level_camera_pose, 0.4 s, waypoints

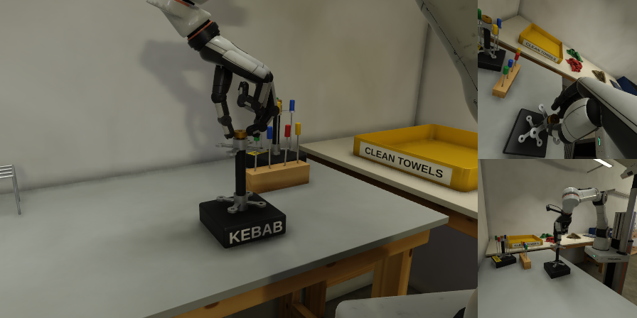R 9 185 815, 0 100 0, 98 0 19, 29, tips 23 40 178, 33 98 181, 8 82 170, -15 61 81, -32 59 73. Camera 417, 0 30 96, 100 -1 0
R502546454500600500598500519029t500500500i500500500m500500500r500500500l500500500

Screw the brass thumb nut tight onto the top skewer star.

R502546454499600500598501519096t498446498i489550495m500480436r500496509l501497510
